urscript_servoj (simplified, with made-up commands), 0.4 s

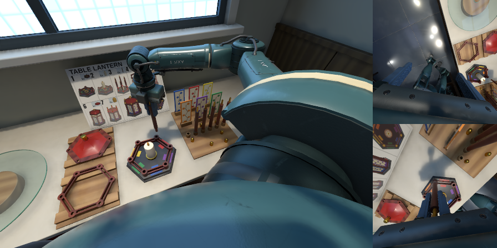R joints 80 58 -85 100 -96 88 110, 465 -297 970, -1 -1 -100, -93 -37 1, 16. L joints 141 63 -110 120 -58 101 -95, 329 262 1200, -1 0 -100, 48 -88 0, 110. Torso joints 446. Base. Head -49 48. Camera 81 -60 1373, 44 -51 -74, -76 -66 0
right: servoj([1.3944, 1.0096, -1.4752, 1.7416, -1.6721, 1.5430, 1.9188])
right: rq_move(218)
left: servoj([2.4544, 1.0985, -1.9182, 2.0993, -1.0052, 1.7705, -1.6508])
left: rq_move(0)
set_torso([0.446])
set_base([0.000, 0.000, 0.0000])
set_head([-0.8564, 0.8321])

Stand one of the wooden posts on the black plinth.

right: servoj([1.4509, 0.7858, -1.5032, 1.7577, -1.6653, 1.5814, 1.9313])
right: rq_move(254)
left: servoj([2.4582, 1.0954, -1.9154, 2.0924, -0.9995, 1.7759, -1.6525])
set_torso([0.443])
set_base([0.000, 0.000, 0.0001])
set_head([-0.8549, 0.8317])
